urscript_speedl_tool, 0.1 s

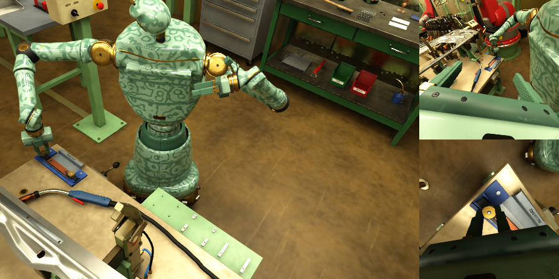R -616 1102 954, -1 100 0, 90 1 43, 25. L 28 694 955, -95 29 -6, 6 41 91, 110. Base. Camera 1824, 8 70 71, 99 -11 0

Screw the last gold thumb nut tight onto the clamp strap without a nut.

speedl(in_tool([0.000, -0.002, -0.009, 0.00, -0.01, 0.07]), a=5) # right
rq_move(255) # right
speedl(in_tool([0.000, 0.000, 0.000, 0.00, 0.00, 0.00]), a=5) # left
rq_move(0) # left
set_base([0.000, 0.000, 0.00])
